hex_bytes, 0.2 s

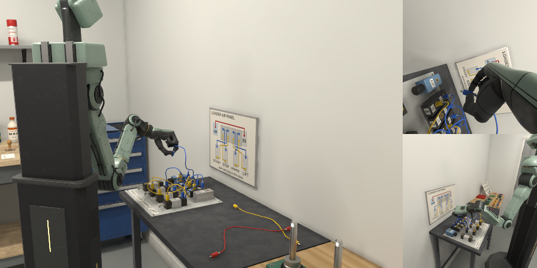R -140 469 1902, 55 80 -22, 64 -24 73, 0, tips 23 44 128, 25 70 131, 8 54 75, -13 52 68. Base. Camera 651, 0 19 98, 100 0 0

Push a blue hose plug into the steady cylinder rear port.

96D67A7EA8BE54A71BFFF800800800800800800800800800800800800800800800
